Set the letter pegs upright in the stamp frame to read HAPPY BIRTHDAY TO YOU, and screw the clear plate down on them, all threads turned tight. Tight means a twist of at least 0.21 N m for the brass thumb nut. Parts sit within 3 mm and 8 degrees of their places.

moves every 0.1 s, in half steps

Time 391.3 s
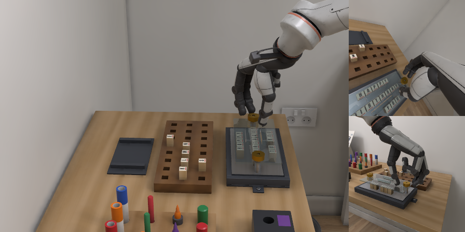C526 R548640537500600501456499590052t521530676i534604678m508602678r486559585l469556578e634538441

Rl501500503
Rm500503500r500499506l501500502
Rl500500502
Rr500500503l500500502
R499496498l500500502
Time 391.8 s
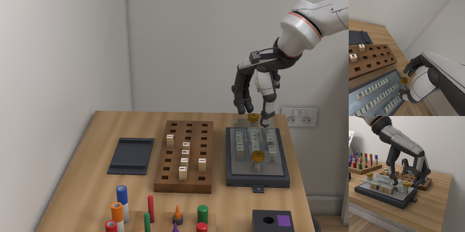C526 R548640537500600501456499590060t521526676i533607678m509607678r486557592l469556582e634538441

R499484498500502500500l501500502
R500468500
R501446502l501499501
R500426504l500499501
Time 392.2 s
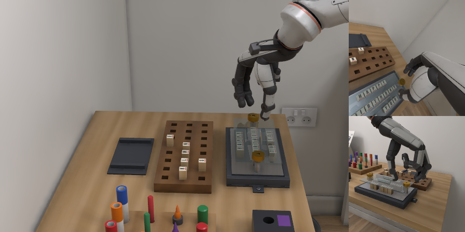C526 R547633538500600501457499590060t521526676i533607678m509607678r486557594l470556584e635538439

R502414511
R502412520
R502426522
R501442521
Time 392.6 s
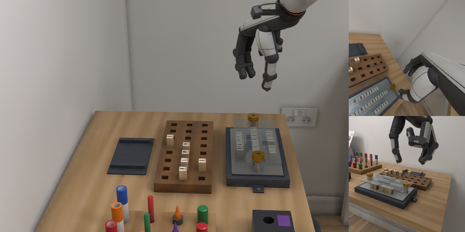C526 R548615541500600501457499590060t521526676i533607678m509607678r486557594l469555584e636538438

R502460515
R501478509
R500490504
R500496500
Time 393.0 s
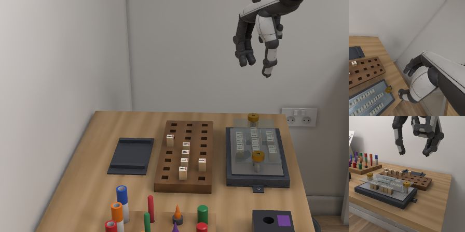C526 R548610544500600501457499590060t521526676i533607678m509607678r486557594l469555584e635538439

hold
hold
hold
hold
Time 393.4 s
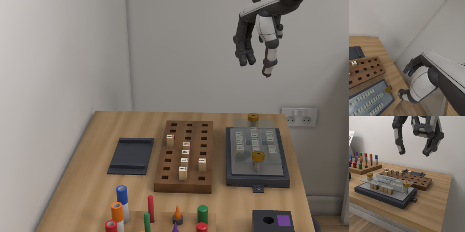C526 R548609543500600501457499590060t521526676i533607678m509607678r486557594l469555584e635538438

hold
hold
hold
